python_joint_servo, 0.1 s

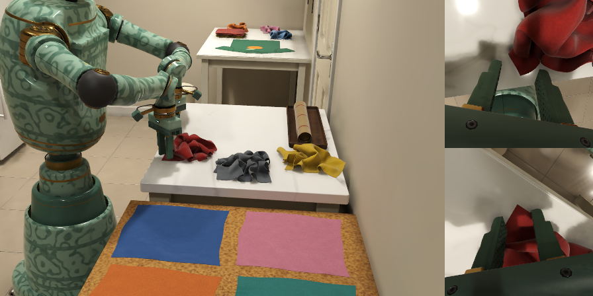R joints 88 47 -99 119 103 -94 57, 410 -187 854, 1 0 -100, -72 70 0, 30. L joints 77 11 -85 101 101 -105 104, 403 -43 862, 1 -14 -99, -30 -94 13, 40. Torso joints 294. Base. Camera 712 -1582 1461, -8 92 -38, 99 10 2
right.servo_j([1.539, 0.821, -1.729, 2.082, 1.797, -1.646, 0.995])
right.gripper.move(0.030)
left.servo_j([1.337, 0.193, -1.485, 1.769, 1.764, -1.830, 1.813])
left.gripper.move(0.040)
torso.move(0.294)
base.move(0.000, 0.000, 0.000)

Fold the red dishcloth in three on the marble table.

right.servo_j([1.531, 0.808, -1.729, 2.068, 1.788, -1.640, 0.992])
left.servo_j([1.316, 0.190, -1.490, 1.754, 1.734, -1.815, 1.793])
